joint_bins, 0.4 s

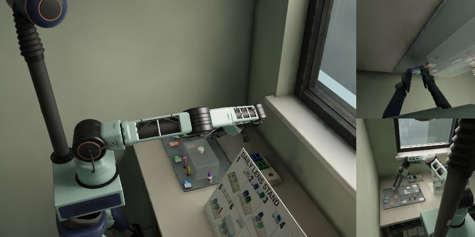R joints 7 86 50 45 -11 81 -119, 566 268 63, -45 56 -69, -74 -67 -6, 28. Torso joints 386. Base. Camera 63 -978 1110, 22 79 -58, 96 -29 -4

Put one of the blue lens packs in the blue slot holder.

164 73 132 216 89 47 101 37 128 128 128 128
